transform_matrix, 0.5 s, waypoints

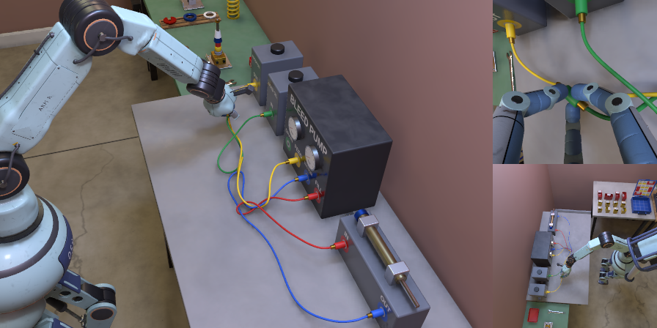R 532 325 944, 32 47 -82, -42 -71 -57, 13, tips 0 -17 147, 9 -1 146, -15 6 149. Base. Camera 363 -894 1931, 13 70 -70, 99 -17 1
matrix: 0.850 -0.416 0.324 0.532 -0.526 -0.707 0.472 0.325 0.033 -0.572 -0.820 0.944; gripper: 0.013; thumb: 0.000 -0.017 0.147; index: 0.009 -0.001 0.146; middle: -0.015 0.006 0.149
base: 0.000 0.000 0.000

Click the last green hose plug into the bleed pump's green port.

matrix: 0.606 -0.608 0.512 0.547 -0.788 -0.546 0.284 0.267 0.107 -0.576 -0.811 0.941; gripper: 0.000; index: -0.007 0.000 0.139; middle: 0.002 0.000 0.141
